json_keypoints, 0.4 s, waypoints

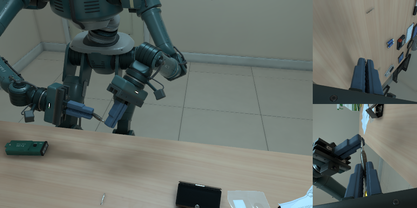R 524 171 127, 5 98 -19, 28 -19 -94, 7. L 559 248 131, 57 -41 -71, 59 -39 70, 3. Camera 1139 472 631, -80 -14 -58, -17 99 0
{"right": {"points": [518.5, 53.1, 149.5, 520.6, 173.5, 140.1, 528.3, 168.3, 114.4]}, "left": {"points": [490.7, 297.5, 216.5, 566.0, 243.8, 139.1, 552.3, 252.9, 122.9]}}

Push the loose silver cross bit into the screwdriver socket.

{"right": {"points": [518.4, 53.2, 149.5, 521.5, 172.9, 137.0, 527.2, 169.0, 117.7]}, "left": {"points": [484.4, 288.3, 216.2, 558.7, 235.1, 137.8, 546.8, 243.0, 123.8]}}
